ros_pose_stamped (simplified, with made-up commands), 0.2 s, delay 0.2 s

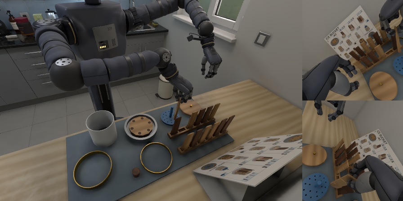R 572 70 1103, 1 -1 -100, 84 55 1, 3, tips 15 37 124, 24 55 126, 6 55 125, -10 41 57, -22 41 52. L 569 294 1143, 0 0 -100, -94 35 0, 17, tips 15 -31 124, 24 -63 126, 6 -63 126, -10 -40 66, -22 -39 60. Base. Camera 802 -388 1530, -50 55 -67, 72 70 5
right_pose: {position: {x: 0.5719, y: 0.0695, z: 1.1026}, orientation: {x: 0.476, y: 0.879, z: 0.000, w: 0.006}}
right_gripper: {position: 0.0028}
right_thumb: {thumb_x: 0.0151, thumb_y: 0.0372, thumb_z: 0.1244}
right_index: {index_x: 0.0237, index_y: 0.0548, index_z: 0.1260}
right_middle: {middle_x: 0.0065, middle_y: 0.0553, middle_z: 0.1255}
right_ring: {ring_x: -0.0098, ring_y: 0.0410, ring_z: 0.0572}
right_little: {little_x: -0.0216, little_y: 0.0411, little_z: 0.0518}
left_pose: {position: {x: 0.5686, y: 0.2937, z: 1.1426}, orientation: {x: -0.569, y: 0.822, z: 0.001, w: 0.000}}
left_gripper: {position: 0.0170}
left_thumb: {thumb_x: 0.0150, thumb_y: -0.0309, thumb_z: 0.1242}
left_index: {index_x: 0.0237, index_y: -0.0631, index_z: 0.1255}
left_middle: {middle_x: 0.0058, middle_y: -0.0627, middle_z: 0.1255}
left_ring: {ring_x: -0.0098, ring_y: -0.0399, ring_z: 0.0656}
left_little: {little_x: -0.0216, little_y: -0.0392, little_z: 0.0595}
base: {forward: 0.0000, left: 0.0000, turn_left: 0.000}

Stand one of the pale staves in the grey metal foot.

right_pose: {position: {x: 0.5573, y: 0.0200, z: 1.1148}, orientation: {x: 0.195, y: 0.981, z: 0.005, w: 0.002}}
right_gripper: {position: 0.0000}
right_thumb: {thumb_x: 0.0171, thumb_y: 0.0452, thumb_z: 0.1214}
right_index: {index_x: 0.0225, index_y: 0.0493, index_z: 0.1242}
right_middle: {middle_x: 0.0061, middle_y: 0.0516, middle_z: 0.1245}
right_ring: {ring_x: -0.0098, ring_y: 0.0424, ring_z: 0.0560}
right_little: {little_x: -0.0212, little_y: 0.0410, little_z: 0.0519}
left_pose: {position: {x: 0.5689, y: 0.2933, z: 1.1428}, orientation: {x: -0.569, y: 0.822, z: 0.001, w: 0.001}}
left_gripper: {position: 0.0173}
left_thumb: {thumb_x: 0.0146, thumb_y: -0.0306, thumb_z: 0.1243}
left_index: {index_x: 0.0235, index_y: -0.0627, index_z: 0.1257}
left_middle: {middle_x: 0.0058, middle_y: -0.0629, middle_z: 0.1256}
left_ring: {ring_x: -0.0099, ring_y: -0.0397, ring_z: 0.0663}
left_little: {little_x: -0.0211, little_y: -0.0392, little_z: 0.0602}
base: {forward: 0.0001, left: 0.0000, turn_left: 0.000}
